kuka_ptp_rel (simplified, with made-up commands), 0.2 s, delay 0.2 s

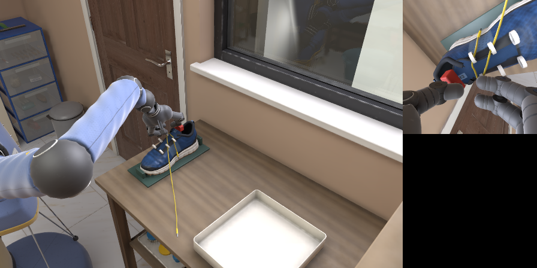R joints 140 51 -124 125 -47 9 0, 728 -159 160, 44 40 -81, -90 28 -34, 16, tips 0 -20 159, 15 19 160, -15 18 160. Torso joints 397. Base. Camera 374 -1256 961, 33 74 -59, 91 -42 -2

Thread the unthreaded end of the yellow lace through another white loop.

PTP_REL {A1 -0.88, A2 1.56, A3 -0.15, A4 -1.93, A5 1.36, A6 4.44, A7 7.31}
GRIP(16.6)
